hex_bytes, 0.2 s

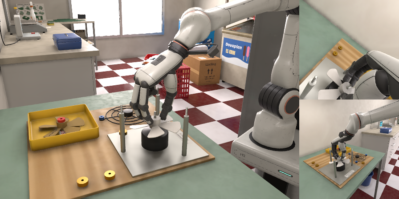R 18 340 715, -1 100 0, -91 -1 -42, 28, tips 21 41 176, 34 90 178, 9 90 178, -15 61 80, -31 59 73. Base. Camera 1272, 0 37 93, 100 0 0

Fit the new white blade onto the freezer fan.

800800800800800800C5B7FE7E68037FD81A800801819801800800800800800800800800800
